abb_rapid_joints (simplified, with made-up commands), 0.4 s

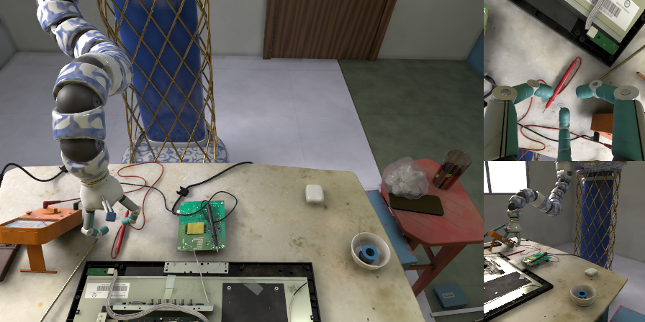R joints 12 13 -32 19 -54 -39 92, 773 30 53, 11 4 -99, 2 -100 -4, 38, tips 0 -27 132, 24 14 132, -23 14 132. Torso joints 452. Camera 1216 318 749, -68 2 -73, 0 100 2
MoveAbsJ [12.1,12.8,-32.1,19.4,-54.1,-38.6,91.7], v10, fine, tool0;
g_MoveTo 38.4;
Set_thumb [0.0,-27.1,132.5];
Set_index [23.7,13.8,132.3];
Set_middle [-23.4,13.7,132.2];
Set_torso [451.9];

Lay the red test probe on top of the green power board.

MoveAbsJ [14.5,12.6,-30.6,17.6,-48.8,-36.8,94.8], v100, fine, tool0;
g_MoveTo 38.8;
Set_thumb [0.0,-26.1,132.4];
Set_index [23.2,13.4,132.2];
Set_middle [-23.7,13.9,132.5];
